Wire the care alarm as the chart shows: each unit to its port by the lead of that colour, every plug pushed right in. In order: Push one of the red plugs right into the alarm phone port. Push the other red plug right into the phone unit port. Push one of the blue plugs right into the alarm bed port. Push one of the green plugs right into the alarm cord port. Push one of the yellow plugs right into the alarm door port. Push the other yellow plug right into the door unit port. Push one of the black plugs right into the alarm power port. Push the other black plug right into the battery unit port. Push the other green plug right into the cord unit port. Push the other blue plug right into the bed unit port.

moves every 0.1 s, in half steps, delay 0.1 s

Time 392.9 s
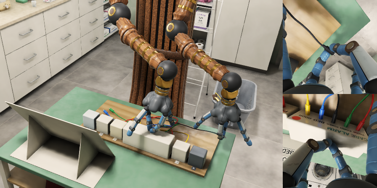C532 R525712519483598489555500417000t500494679i626500673m500508678r385500677e484618613 L607724526504600497551500586006t500512677i625500673m499487678r375500674e555636618

L470472482499550497500e511508511
L470482482499552497500e514508509
L470486482498550499500e515506506
L473488481498550499500e514506503
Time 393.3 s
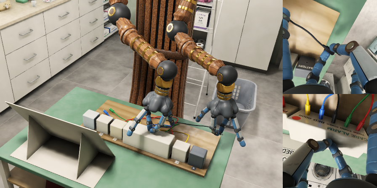C532 R525712519483598489555500417000t500494679i626500673m500508678r385500677e484618613 L601716522505600494579500561006t500512677i621500675m499487678r377500675e557638622

L472490483498550499500e515506501
L470490482497550501500e513504500
L470490482497550501500e511504498
L472492483497550501500e510502495
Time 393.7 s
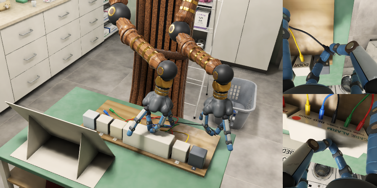C532 R525712519483598489555500417000t500494679i626500673m500508678r385500677e484617613 L595714518503600491596500527006t500512677i621500675m499487678r377500675e560639623

L470492482497550501500
L471494481497550501500
L471498481497550501500
L472512479497548501500
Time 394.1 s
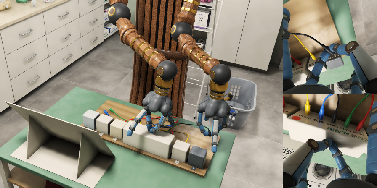C532 R525712519483598489555500417000t500494679i626500673m500508678r385500677e484618613 L588713514499599490599500488006t500512677i621500675m499487678r377500675e563640622

L471536476497544501500
L476552478497532501500e500492477
L484560485497516501500e497492480
L493554491
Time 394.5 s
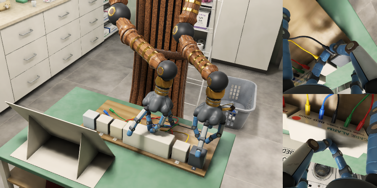C532 R525712519483598489555500417000t500494679i626500673m500508678r385500677e484618613 L582720509495599490590501457006t500512677i621500675m499487678r377500675e564639617

L497538497
L498520499
L497508501
hold
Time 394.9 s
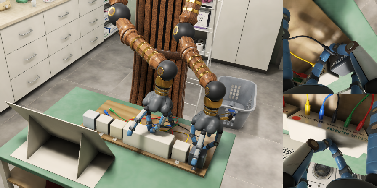C532 R525712519483598489555500417000t500494679i626500673m500508678r385500677e484618613 L581728507494599490589501455006t500512677i621500675m499487678r377500675e564638615

hold
L499500497501498498500
L498502495503496497500m502538470
L496500494506496496500
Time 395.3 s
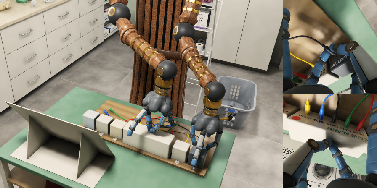C532 R525712519483598489555500417000t500494679i626500673m500508678r385500677e484618613 L581729507495599489590500456006t500512677i621500675m499487678r377500675e564638614

L494498493506498496500
L495498492
L495498492
L496498494
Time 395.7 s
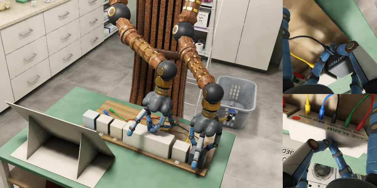C532 R525712519483598489555500417000t500494679i626500673m500508678r385500677e484618613 L580729505497600493590500457006t500512677i621500675m500487678r377500675e563636610

hold
L497500497
hold
hold
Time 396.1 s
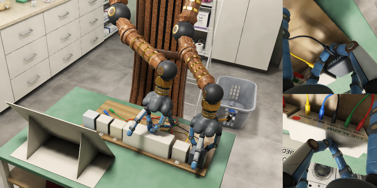C532 R525712519483598489555500417000t500494679i626500673m500508678r385500677e484618613 L580729505497600493590499457006t500512677i621500675m501487678r377500675e563635610

L495500496
L492500493
L489498489
L487498489t500474482m499538470
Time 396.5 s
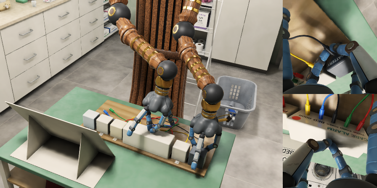C532 R525712519483598489555500417000t500494679i626500673m500508678r385500677e484618613 L580729505497600493590499457006t500512677i621500675m501487678r377500675e563635609

L488498487
L486498486
L486498486t500474481m495537470
L488498487
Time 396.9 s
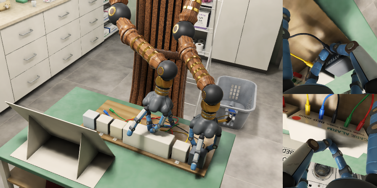C532 R525712519483598489555500417000t500494679i626500673m500508678r385500677e485618613 L579729503498600493591499458005t500513678i621500675m505488677r377500675e562634607

R499522504498502499500 L487498489t500473481m490535472
L489498489
L489498494t501473481m487534473
L492498499
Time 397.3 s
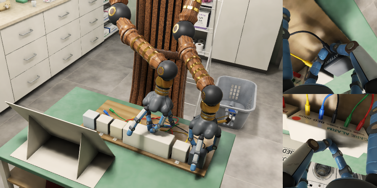C532 R525712519482598489555500416000t500494679i626500673m500508678r385500677e485618613 L579729502498600494591499458004t500513678i621500675m508489676r377500675e562633606

L497498503t501473481m486534473
L500498504t501473481
L500498504t502473480m487534473
Lt502473480
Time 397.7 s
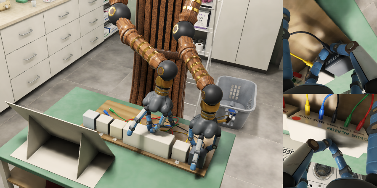C532 R525712519482598489555500416000t500494679i626500673m500508678r385500677e484618613 L579729503497600493590499457004t500513678i621500675m506489676r377500675e562634608

Lt502473480
Lt502473480m487534472
Lt503473480m487535472
Lt501484490m493521486r496500498
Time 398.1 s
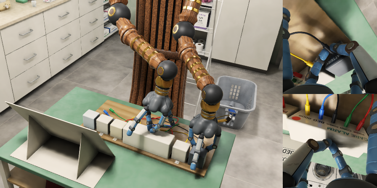C532 R525712519483598489555500416000t500494679i626500673m500508678r385500677e484618613 L579729503497600493590499457005t500513678i621500675m505488677r377500675e563635608

Lt500499500m502503499r499500500
Lt500502501m504500500
Lt500503500m503499499
Lm502499499
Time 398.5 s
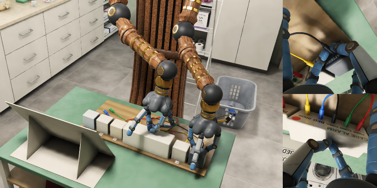C532 R525712519483598489555500416000t500494679i626500673m500508678r385500677e484618613 L579729503497600493590499457008t500514678i621500675m503487678r377500675e563634608

Lt500502499m501498499
Lt500503500i505500497m500497500r494500497
hold
L500500504i504500498
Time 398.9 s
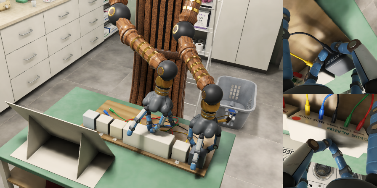C532 R525712519482598489555500416000t500494679i626500673m500508678r385500677e484618613 L579729503497600493590499457013t500517678i622500675m505484677r377500675e563635608

L504500512499502502500r499500499
L508500518497502503500r502500501e502508518
L512500524497502503500i509500494m498499501r492500495e503512527
L511500523497502503500t500501501i511500493m497498501r486500490
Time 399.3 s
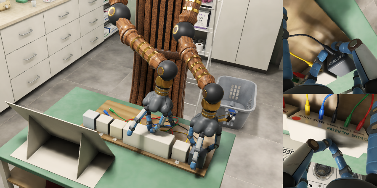C532 R525712519482598489555500416000t500494679i626500673m500508678r385500677e484618613 L580729505496600492590500456016t500518678i626500673m504483677r374500673e563636611

L509502521497502501500i510500493m497498501r486500490
L506500513497502501500t500501501i508500494r494500495
Lt500501500i509500492m499499500r495500496
L499500502m499499500r494500494
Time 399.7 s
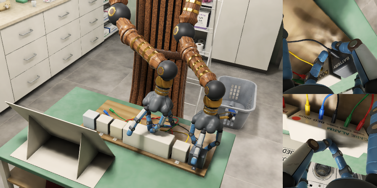C532 R525712519482598489555500416000t500494679i626500673m500508678r385500677e485618613 L582729510495599489589500455019t500519679i636500666m501481678r362500664e565639617

Li505500496r494500494
Li503500497
L497502501i505500496r497500497
L497506501500498500500i505500496
